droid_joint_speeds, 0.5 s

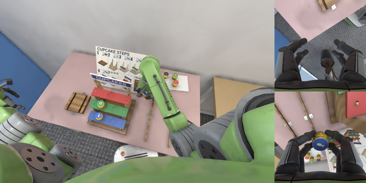R joints -14 -47 96 60 53 -139 18, 405 -117 201, 2 -1 -100, 66 75 1, 21, tips 18 -17 146, 18 20 146, -18 17 146, -18 -19 146. L joints 45 12 73 27 58 -145 45, 434 555 265, 0 0 -100, -85 -53 0, 71, tips 18 44 146, 18 -43 146, -18 -44 147, -18 44 146. Torso joints 757. Base. Camera 97 -9 825, 47 -8 -88, -17 -98 0

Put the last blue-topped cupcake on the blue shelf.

[-0.68, -0.49, -0.07, 0.45, -0.13, 0.18, 0.16, 0.83, 0.000, 0.000, 0.000, 0.000, 0.000, 0.000, 0.000, 0.000, 0.000, 0.000, 0.000, 0.000, 0.00, 0.01, -0.01, 0.00, 0.00, 0.00, 0.00, 0.43, 0.000, 0.000, 0.000, 0.000, 0.000, 0.000, 0.000, 0.000, 0.000, 0.000, 0.000, 0.000, 0.000, 0.000, 0.000, 0.000]
